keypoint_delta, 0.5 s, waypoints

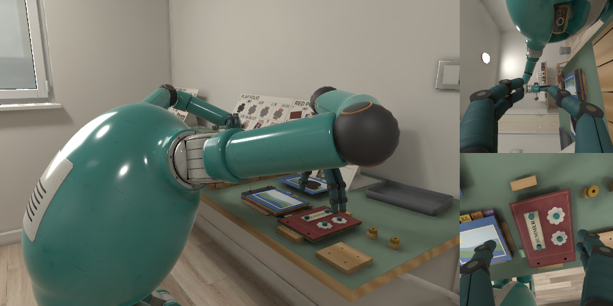R 225 300 784, 0 100 2, 38 2 -93, 126, tips 0 -75 145, 12 73 146, -12 74 146. L 17 204 1164, 1 -3 -100, 9 100 -3, 39, tips 0 29 146, 12 -28 146, -12 -28 147. Base. Camera 378, 0 24 97, 100 0 0

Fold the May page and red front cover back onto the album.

R510515484479501487524499510t500500500i500501500m500500500 L500500500500496500501505500t500500500i500500500m500500500 B500500500
